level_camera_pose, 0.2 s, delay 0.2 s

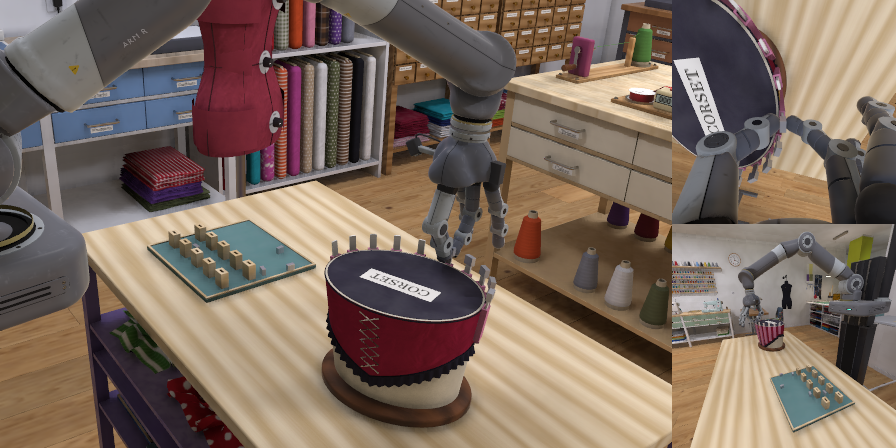R 199 526 1064, -5 100 -5, 67 7 74, 5, tips 0 -17 175, 30 95 176, 0 11 178, -30 95 176. Base. Camera 1520, 2 42 91, 100 -4 0
R550631516495600495567507574005t500500500i500500500m500500500r500500500 B500500500

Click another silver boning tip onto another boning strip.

R548626518495600496566506575028t500489500i500519490m500513500r500517491
